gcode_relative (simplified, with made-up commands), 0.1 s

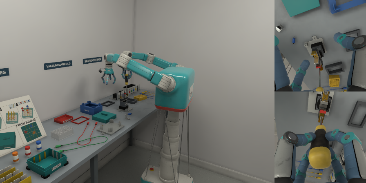R 468 -27 1144, -2 2 -100, 75 -66 -2, 26, tips 0 -19 122, 20 0 122, 0 20 122, -19 0 122. L 553 156 1128, 0 1 -100, 94 35 0, 64, tips 0 39 123, 96 0 109, 0 -39 123, -96 0 109. Base. Camera -329 1670 1549, 36 -89 -27, -92 -39 4

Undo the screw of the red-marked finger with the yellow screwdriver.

T1 G91 G1 X-1.0 Y-0.8 Z0.0 A0.4 B-0.1 C12.9 S11.4
T2 G91 G1 X0.0 Y0.0 Z0.0 A0.0 B0.0 C0.0 S64.2
